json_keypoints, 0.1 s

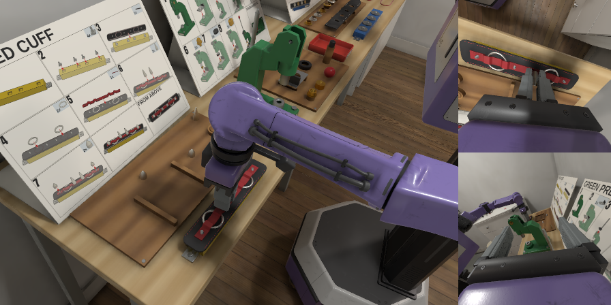R 563 -84 276, 2 100 -7, 98 -3 -22, 94. L 426 483 55, 0 0 -100, 0 100 0, 14. Camera 303 857 574, 23 -67 -71, -91 -41 10
{"right": {"points": [560.9, -203.3, 284.2, 507.5, -81.7, 288.0, 618.8, -85.5, 263.5]}, "left": {"points": [426.4, 483.1, 175.1, 426.1, 500.3, 55.2, 426.2, 466.3, 55.1]}}

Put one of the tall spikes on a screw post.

{"right": {"points": [560.8, -203.5, 284.3, 507.3, -81.9, 288.2, 618.6, -85.6, 263.6]}, "left": {"points": [426.4, 483.1, 171.0, 426.2, 493.3, 51.0, 426.2, 473.3, 51.0]}}
